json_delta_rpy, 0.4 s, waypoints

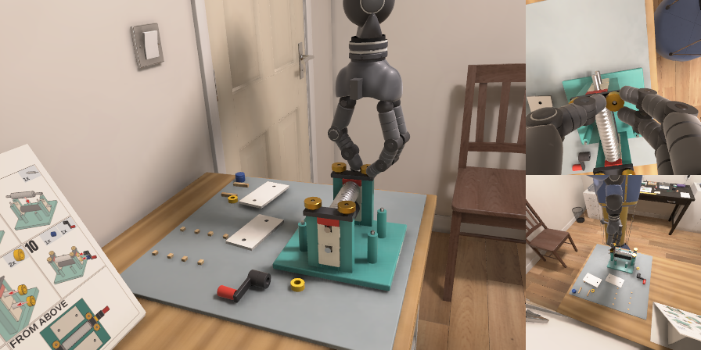R 643 -94 147, 0 0 -100, -81 58 0, 15, tips 0 -21 176, 15 17 177, -15 17 177. Camera 778 612 429, 7 -92 -38, -100 -4 -8

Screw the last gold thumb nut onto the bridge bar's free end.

{"arm": {"position": {"x": -2.3, "y": -0.2, "z": 0.2}, "rotation": {"roll": -0.2, "pitch": 0.2, "yaw": -44.0}, "grip": 0.00, "thumb": {"thumb_x": 0.0, "thumb_y": 11.9, "thumb_z": -4.3}, "index": {"index_x": 0.0, "index_y": -6.5, "index_z": -2.3}, "middle": {"middle_x": 0.0, "middle_y": -6.7, "middle_z": -2.1}}}
